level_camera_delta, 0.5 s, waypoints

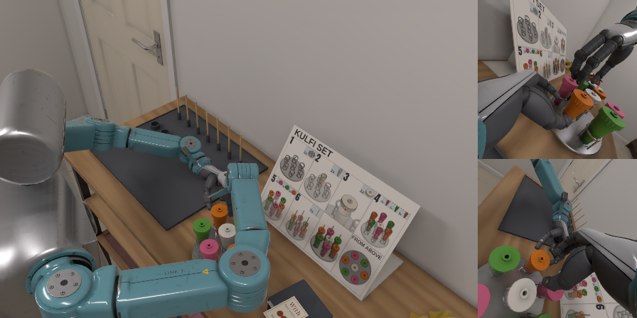R -25 931 855, 0 100 0, -23 0 97, 56, tips 14 12 124, 21 82 125, 4 82 125. L -47 999 905, 0 34 -94, -100 0 1, 29, tips 15 -16 124, 15 -77 125, 7 -43 74. Base. Camera 1083, 0 67 74, 100 -1 0

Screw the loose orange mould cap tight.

R481502503500403500499t500500500i500499500m500501500 L500500501500500500501t500500500i500500500m500500500 B500500500
